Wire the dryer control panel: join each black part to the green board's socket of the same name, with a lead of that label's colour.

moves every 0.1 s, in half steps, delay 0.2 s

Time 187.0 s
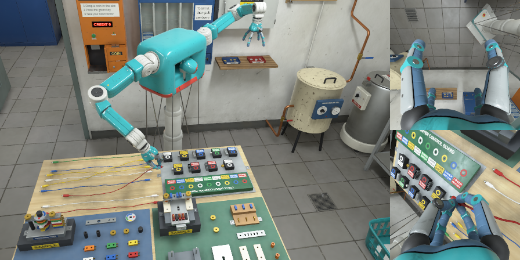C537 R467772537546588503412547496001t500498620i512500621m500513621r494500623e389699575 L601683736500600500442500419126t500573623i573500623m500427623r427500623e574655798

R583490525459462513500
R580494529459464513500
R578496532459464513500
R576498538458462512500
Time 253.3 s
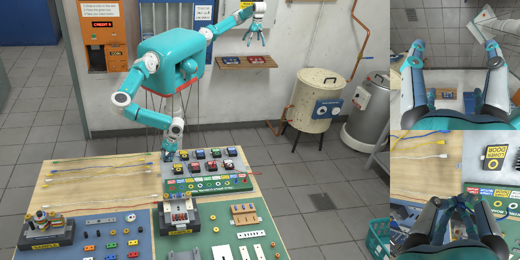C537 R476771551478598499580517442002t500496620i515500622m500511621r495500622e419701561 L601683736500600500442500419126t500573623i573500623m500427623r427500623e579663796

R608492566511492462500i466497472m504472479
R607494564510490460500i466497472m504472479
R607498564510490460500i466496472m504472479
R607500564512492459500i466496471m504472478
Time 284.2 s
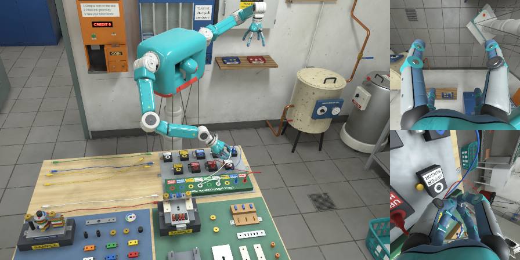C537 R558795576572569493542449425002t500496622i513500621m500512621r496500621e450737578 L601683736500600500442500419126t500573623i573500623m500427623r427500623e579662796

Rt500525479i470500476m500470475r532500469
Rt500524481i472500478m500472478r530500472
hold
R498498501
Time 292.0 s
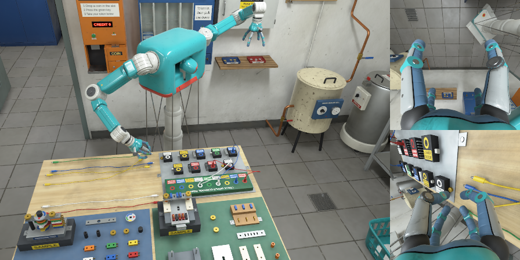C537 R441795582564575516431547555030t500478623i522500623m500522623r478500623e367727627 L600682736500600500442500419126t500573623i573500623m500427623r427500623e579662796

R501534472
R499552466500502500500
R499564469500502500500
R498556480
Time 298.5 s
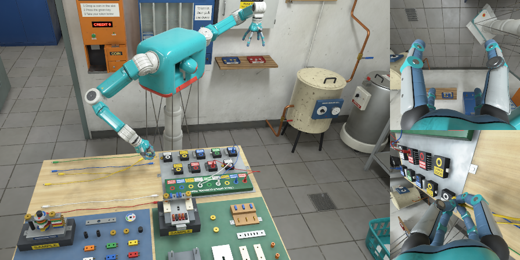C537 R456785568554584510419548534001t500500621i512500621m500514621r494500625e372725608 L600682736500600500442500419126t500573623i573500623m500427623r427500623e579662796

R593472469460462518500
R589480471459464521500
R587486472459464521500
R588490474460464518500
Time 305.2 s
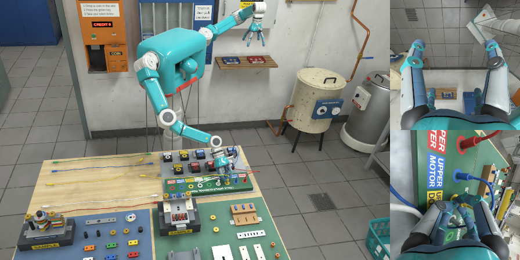C537 R553804544534574441454458421000t500501621i511500621m500515622r493500625e469736586 L601683736500600500442500419126t500573623i573500623m500427623r427500623e579662796

Rt500514490i479500486m500476485r530500477
Rt500516488i476500483m500473482r533500473
Rt500514489i479500485m500476484r531500476
Rm500476485
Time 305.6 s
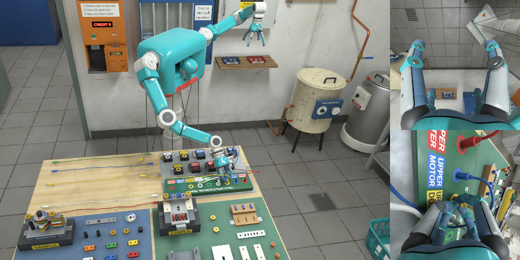C537 R553804544534574441454458421000t500501621i511500621m500515622r493500625e469736586 L601682736500600500442500419126t500573623i573500623m500427623r427500623e579662796

Rt500513491i480500487m500477486r529500478
R500496500t500501497i489500493m500486493r516500488
Rt500485501i503500499m500500499r496500496
Rt500480502i510500501m500507501r486500498
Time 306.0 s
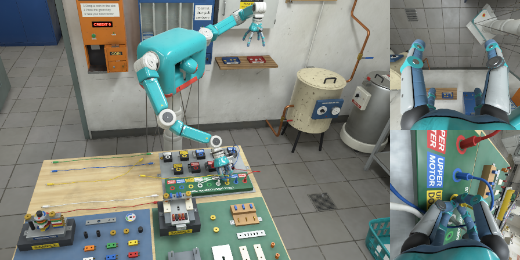C537 R553804544534574441454458421001t500501621i511500622m500515622r493500625e469736586 L601682736500600500442500419126t500573623i573500623m500427623r427500623e579662796

Rt500480503i511500502m500508501r486500499
Ri511500502m500507501r489500501
Ri505500502r492500502
Rt500497501i501500501m500501501r493500502
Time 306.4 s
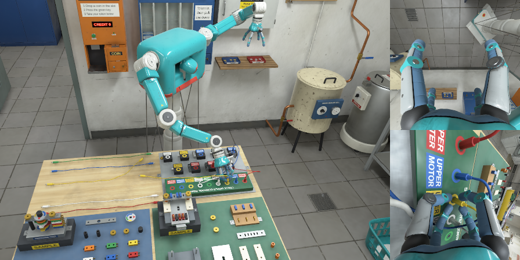C537 R554804544534574441454458421027t500481622i521500623m500522623r483500622e470736586 L601682736500600500442500419126t500573623i573500623m500427623r427500623e579662796

Ri499500500m500499500r492500502
Rt500497501r492500502
R497500502r492500503
R497498502r491500503
R492488507
R485468515t500501500r492500502e477494479
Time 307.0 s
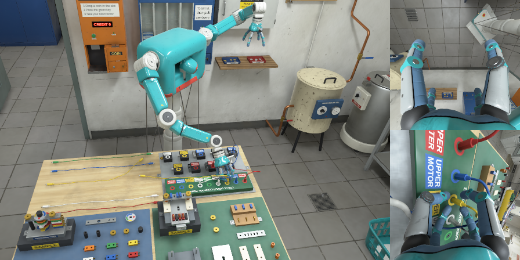C537 R554803544534573441454458421030t500478623i522500623m500522623r480500622e469736586 L600683736500600500442500419126t500573623i573500623m500427623r427500623e579662796

R478440522r497500501
R463412520r503500499
R440404511505494509500r505500499
R408420494512482525500e416448435
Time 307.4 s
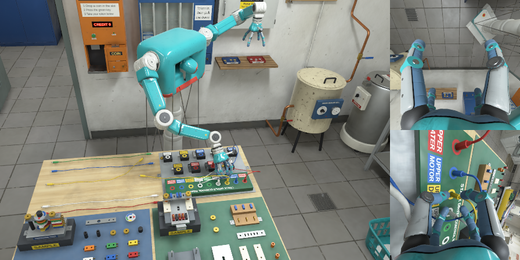C537 R550794548534574441454458421030t500478623i522500623m500522623r473500625e460734579 L601683736500600500442500419126t500573623i573500623m500427623r427500623e579662796

R389444482516470537500e413432434
R385466479522466543500
R391476481523466545500
R395482481523466545500
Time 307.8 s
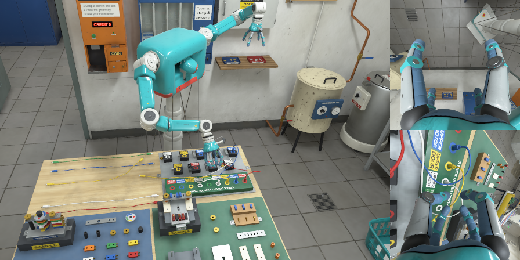C537 R529779546526585453476459412030t500478623i522500623m500522623r478500624e442721566 L600682736500600500442500419126t500573623i573500623m500427623r427500623e579662796

R401488482522464543500
R403490483522466543500
R406492484521466546500
R409494484520466544500
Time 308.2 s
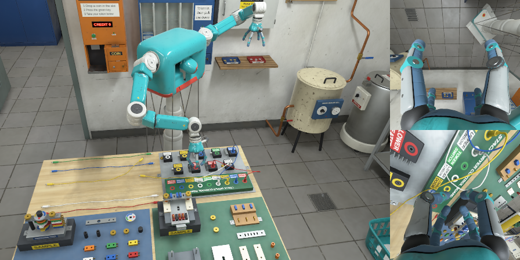C537 R506776543505596473513473405030t500478623i522500623m500522623r478500624e432710561 L600682736500600500442500419126t500573623i573500623m500427623r427500623e579662796

R407496485522466543500
R407498485522466543500
R405500486520466544500
R404500487520466544500
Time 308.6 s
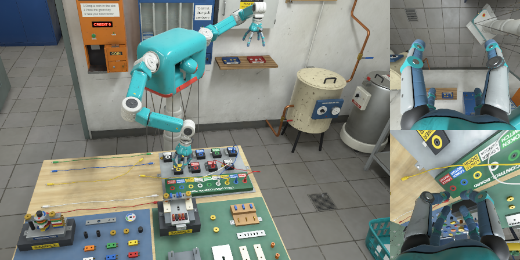C537 R485776540477596487542497409030t500478623i522500623m500522623r478500624e428704560 L601683736500600500442500419126t500573623i573500623m500427623r427500623e579662796

R397504489523466545500
R390508488522466543500
R388514489517468539500
R388522492514478529500e466490505
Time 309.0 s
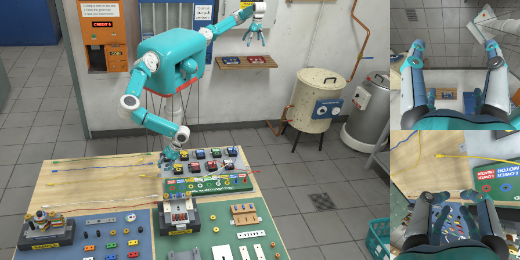C537 R462776537449586492560529425030t500478623i522500623m500522623r478500624e424701560 L601683736500600500442500419126t500573623i573500623m500427623r427500623e579662796

R398530493508488518500e464492506
R433536494
R465532499500498500500
R487516501
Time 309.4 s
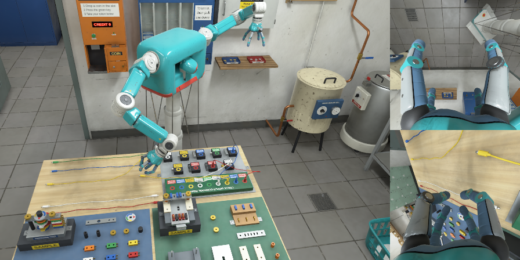C537 R439782535435575491562547437030t500478623i522500623m500522623r478500624e418701561 L600683736500600500442500419126t500573623i573500623m500427623r427500623e579663796

R496502500500500500500
hold
hold
hold
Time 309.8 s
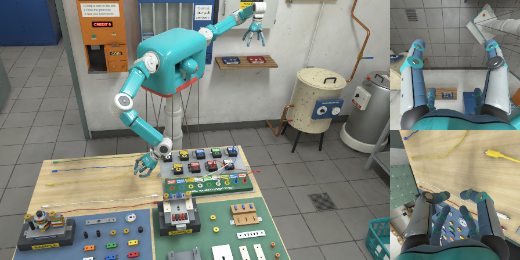C537 R436785535435575491563547438030t500478623i522500623m500522623r478500624e417701562 L600682736500600500442500419126t500573623i573500623m500427623r427500623e579662796

hold
R503498501
hold
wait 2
R500508516500502500500
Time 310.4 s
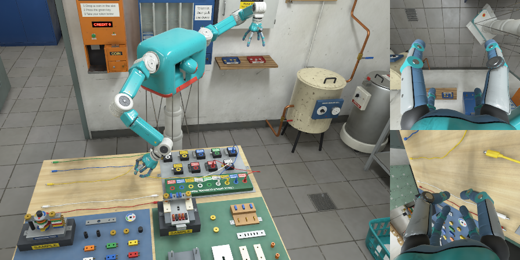C537 R436785535435575491563547438030t500478623i522500623m500522623r478500624e417702562 L600682736500600500442500419126t500573623i573500623m500427623r427500623e579662796

R501520534500506500500
R500534550500512500500
R501544559500514500500
R501552559500514500500
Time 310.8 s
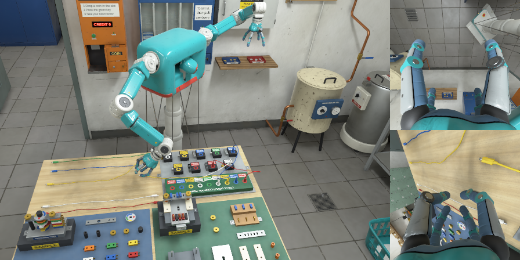C537 R436790541435575494560547435030t500478623i522500623m500522623r478500624e417705562 L600682736500600500442500419126t500573623i573500623m500427623r427500623e579662796

R501558555500512500500
R501562543
R501562531
R499550519
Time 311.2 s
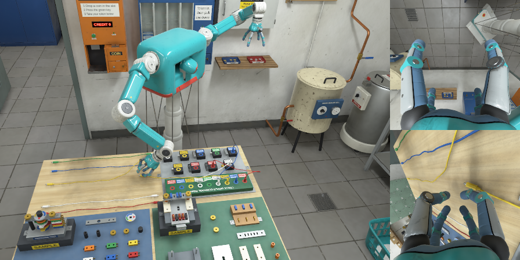C537 R437803553434575499554547430030t500478623i522500623m500522623r478500624e419714565 L600682736500600500442500419126t500573623i573500623m500427623r427500623e579662796

R500534509
R500516504
hold
R498504501
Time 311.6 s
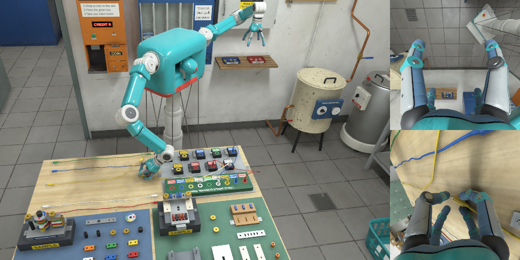C537 R437811555434575499554547430027t500478623i519500622m500519622r478500624e422720567 L601683736500600500442500419126t500573623i573500623m500427623r427500623e579662796

Ri504500502m500504502
Rt500505500i500500502m500499502r505500500
Ri498500502m500498502r506500500
Rt500506500i498500501m500497501r506500500
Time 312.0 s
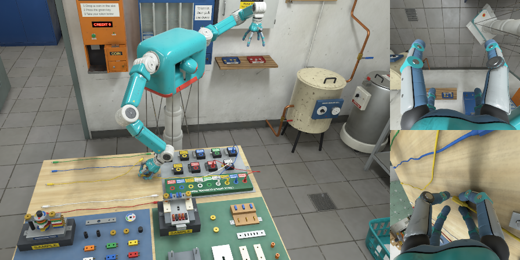C537 R437811556434575499554546430026t500479623i519500622m500519622r479500624e422720567 L601683736500600500442500419126t500573623i573500623m500427623r427500623e579662796

Rt500506500i497500501m500496501r506500500
Rt500505500i502500501m500502501r506500500
Rt500506499m500502500r506500499
Rt500506500r507500499
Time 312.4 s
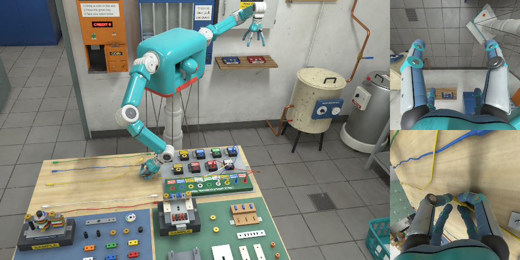C537 R437811556434575499554546430015t500487623i516500623m500515623r486500624e422720567 L601683736500600500442500419126t500573623i573500623m500427623r427500623e579662796

Rt500505500r506500499
Rt500505500r505500500
Rt500505500r505500500
Rr506500500
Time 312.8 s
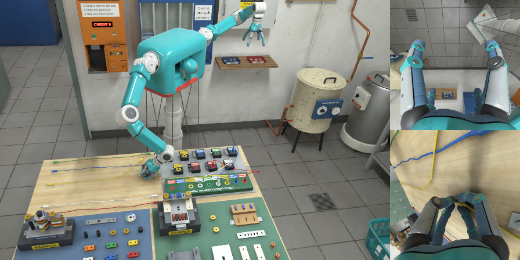C537 R437811556434575499554547430010t500492624i516500622m500516622r491500624e422720567 L601683736500600500442500419126t500573623i573500623m500427623r427500623e579662796

Rt500513491i483500491m500483491r519500487
Rt500525479i467500475m500467476r534500468
Rt500532468i459500459m500459460r541500449
Rt500530470i461500461r540500451
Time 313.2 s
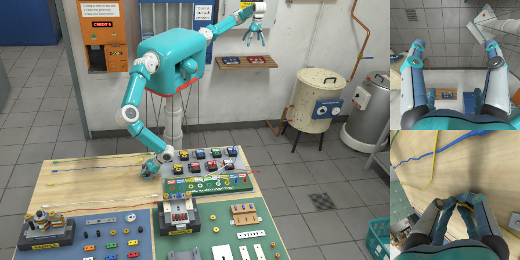C537 R437811556434575499554547430004t500496622i513500621m500513621r494500623e422720567 L600682736500600500442500419126t500573623i573500623m500427623r427500623e579662796

Rt500528472r539500452
Rt500527474r539500453
hold
hold
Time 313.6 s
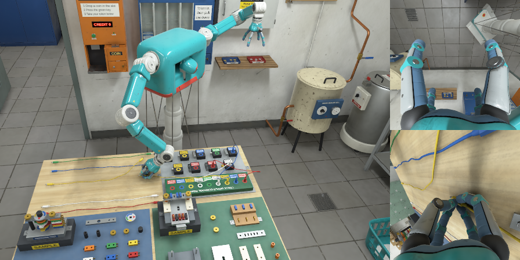C537 R437811556434575499554547430001t500498620i512500621m500513621r494500623e422720567 L600682736500600500442500419126t500573623i573500623m500427623r427500623e579662796

hold
R500498500
R500496500t500521480i466500469m500466469r535500463
R500492500t500504494i482500488m500482488r515500486
R498490501t500485502i503500500m500503500r491500499
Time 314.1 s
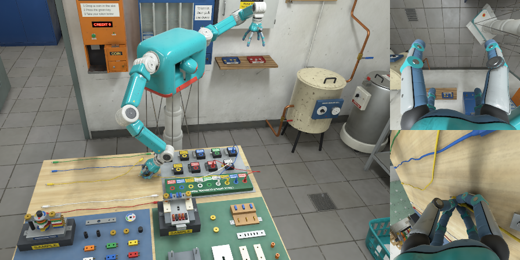C537 R437811556434575499554547430001t500498620i512500621m500513621r494500622e421720567 L600682736500600500442500419126t500573623i573500623m500427623r427500623e579663796

R497488499t500481504i509500502m500509502r484500501
R497490499t500483504i511500502m500510502
R497494499i509500502m500509502
Ri504500501m500503501
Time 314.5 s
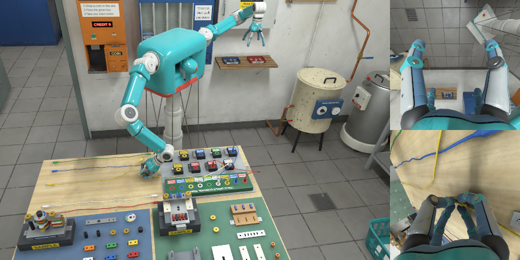C537 R437809556434575499554547430020t500484622i517500622m500518622r486500622e421719567 L600682736500600500442500419126t500573623i573500623m500427623r427500623e579662796

R497498502i500500499
Ri499500500m500498500
hold
Ri499500500
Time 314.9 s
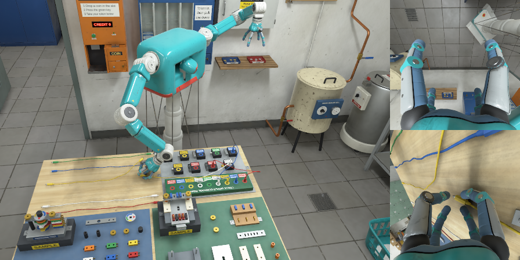C537 R436809556434575499554547430031t500478623i523500623m500523624r478500623e420718567 L600682736500600500442500419126t500573623i573500623m500427623r427500623e579662796

hold
R500504500
R500508500
R498510501
R498508501
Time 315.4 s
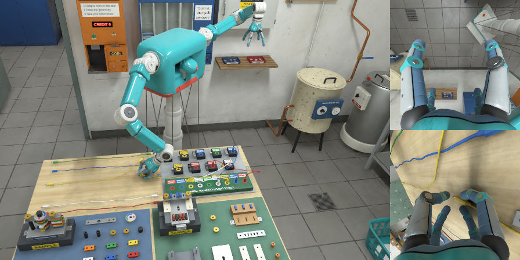C537 R436810556434575499554547430030t500478623i522500623m500522623r478500623e421719567 L600682736500600500442500419126t500573623i573500623m500427623r427500623e579662796

Rm500502500
Ri503500501
Rm500504501
Ri504500502
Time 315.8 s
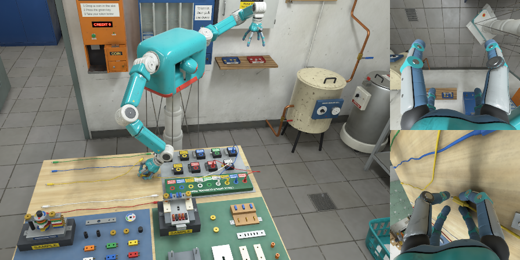C537 R436811555434575499554547430027t500478623i519500622m500519622r478500623e421720567 L600683736500600500442500419126t500573623i573500623m500427623r427500623e579662796

Rt500504500i500500502m500500502r504500500
Rt500505500i498500501m500498501r505500500
Rt500505500i497500501r505500500
Rt500505500i496500501m500497501r505500500
Rt500505500i502500501m500502501r505500500
